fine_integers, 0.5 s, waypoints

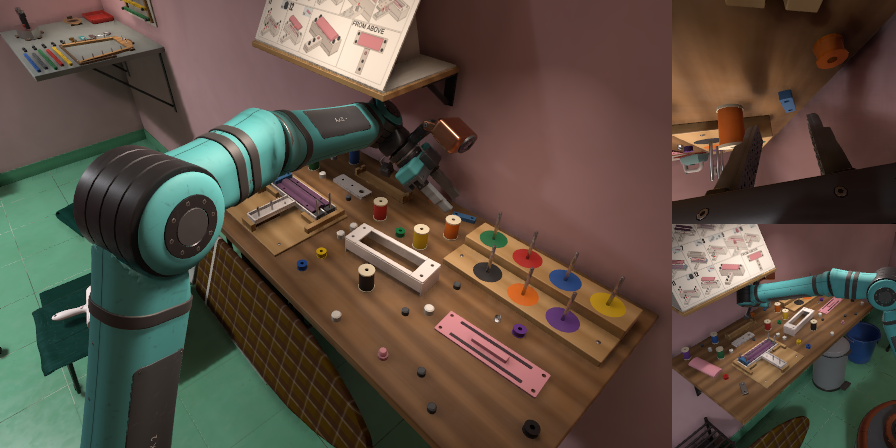R 878 63 47, 26 -73 -63, 94 33 0, 45. Camera 214 -334 588, 51 59 -63, 74 -67 -3
87797,6333,4716,13530,19092,-6406,4494

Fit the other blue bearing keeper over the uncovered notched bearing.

88885,3216,1999,13607,19045,-6469,4494
